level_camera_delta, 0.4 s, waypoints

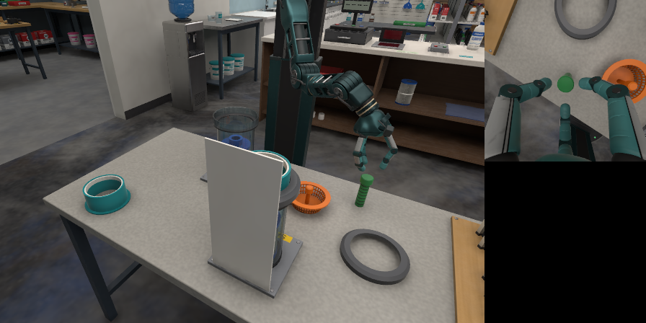R 390 461 717, 9 97 -24, -88 20 44, 52, tips 0 -34 153, 30 17 152, -30 17 152. Base. Camera 620, 1 54 84, 100 -1 0

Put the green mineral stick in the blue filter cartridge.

R505525495525500510501t500500500i500500500m500500500 B500500500
